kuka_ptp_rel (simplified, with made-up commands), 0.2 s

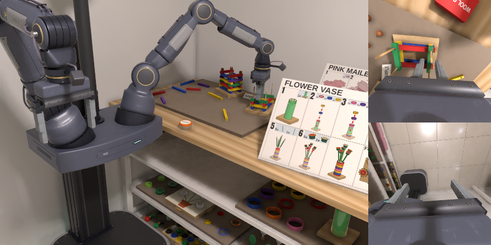R joints 4 10 2 88 -21 82 0, 428 -317 1089, 0 0 -100, 0 -100 0, 110. L joints 52 28 -5 73 -9 63 -38, 321 645 917, 0 0 -100, 27 -96 0, 28. Torso joints 494. Base. Camera 1147 -650 1426, -65 65 -39, 70 71 0

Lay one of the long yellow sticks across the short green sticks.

L: PTP_REL {A1 -0.40, A2 -2.85, A3 0.68, A4 -1.15, A5 -0.41, A6 3.50, A7 -3.23}
